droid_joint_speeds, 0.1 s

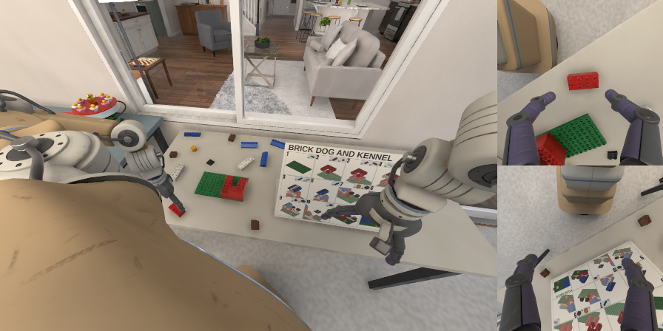R joints 115 -3 -106 95 -71 22 98, 344 -40 244, 0 0 -100, 0 100 0, 126, tips 0 -74 146, 0 74 147. L joints 90 107 -122 131 -63 -21 23, 123 480 74, 0 0 -100, -7 100 0, 76, tips 0 47 145, 0 -46 146. Torso joints 491. Base. Head 42 48. Camera 78 56 638, 50 44 -75, 67 -74 0

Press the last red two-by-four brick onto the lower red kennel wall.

[0.00, 0.00, 0.00, 0.00, 0.00, 0.00, 0.00, 0.00, 0.000, 0.000, 0.000, 0.000, 0.000, 0.000, -0.01, 0.04, 0.00, -0.01, 0.02, 0.02, -0.01, 0.39, 0.000, 0.000, 0.000, 0.000, 0.000, 0.000, 0.000, 0.000, 0.000, 0.00, 0.00, 0.00]
